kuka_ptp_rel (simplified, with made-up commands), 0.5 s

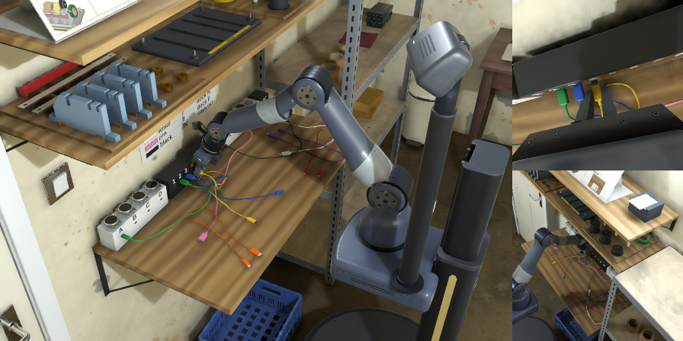R joints -6 46 72 -4 36 9, 676 59 969, 43 1 -90, -1 -100 -1, 16. Torso joints 528. Base. Camera -216 1256 2085, 39 -69 -60, -88 -48 -1

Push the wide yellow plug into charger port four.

PTP_REL {A1 0.19, A2 2.21, A3 -4.07, A4 0.29, A5 1.87, A6 -0.47}
GRIP(0.0)
